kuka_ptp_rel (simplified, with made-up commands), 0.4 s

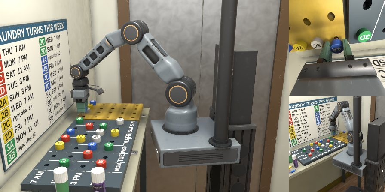R joints 26 33 95 0 51 -15, 500 -212 66, 0 0 -100, 19 98 0, 32. Torso joints 540. Base. Camera 328 1158 540, -9 -95 -29, -99 10 -2

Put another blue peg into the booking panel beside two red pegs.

PTP_REL {A1 -4.47, A2 -7.11, A3 6.58, A4 -0.02, A5 0.54, A6 4.48}
GRIP(0.1)
